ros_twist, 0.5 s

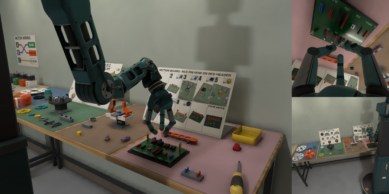R 455 6 76, 7 3 -100, -3 100 3, 26, tips 0 -21 152, 19 11 152, -18 10 152. Base. Camera -202 -520 414, 72 66 -24, 67 -74 -2

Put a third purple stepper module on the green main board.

twist: {linear: {x: 0.048, y: -0.001, z: 0.054}, angular: {x: -0.25, y: -0.43, z: 1.09}}
gripper: {position: 0.030}
thumb: {thumb_x: 0.000, thumb_y: -0.002, thumb_z: 0.000}
index: {index_x: 0.000, index_y: 0.000, index_z: 0.000}
middle: {middle_x: 0.000, middle_y: 0.000, middle_z: 0.000}
cmd_vel: {linear: {x: 0.000, y: 0.000}, angular: {z: 0.000}}
